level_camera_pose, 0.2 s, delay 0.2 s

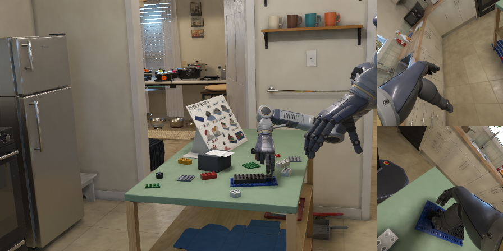R 304 565 1764, 0 100 0, -14 0 -99, 38, tips 15 19 124, 24 72 126, 7 72 125, -10 42 57, -22 42 51. L 330 290 1030, 0 100 0, 100 0 3, 96, tips 15 12 123, 21 -106 124, 4 -106 125, -13 -107 122, -28 -104 102. Base. Camera 1426, -1 20 98, 100 5 0
R576641691500600500486500401038t500500500i500500500m500500500r500500500l500500500 L582572507500600500600500503096t500500500i500500500m500500500r500500500l500500500 B500500500

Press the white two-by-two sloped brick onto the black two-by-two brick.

R574637679500600500463500407046t500497500i500504500m499505500r500499507l501498505 L582573507500600500600500503096
